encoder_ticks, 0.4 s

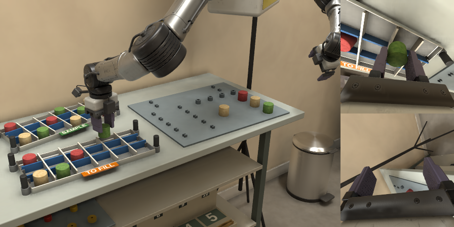R joints -62 34 -77 108 -75 -114 57, -250 -230 159, 37 -62 -69, -49 50 -71, 94. L joints -8 66 -27 109 54 -68 14, 314 443 81, 0 0 -100, -28 -96 1, 37. Torso joints 561. Base. Camera -371 1382 644, 39 -82 -42, -90 -43 0
1345,2438,1172,3276,1195,746,2697,94,1960,2798,1746,3285,2662,1270,2204,37,561,0,0,2048

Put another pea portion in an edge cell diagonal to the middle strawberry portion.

1345,2438,1172,3275,1195,746,2697,94,2020,2777,1742,3181,2698,1268,2111,33,561,0,0,2048
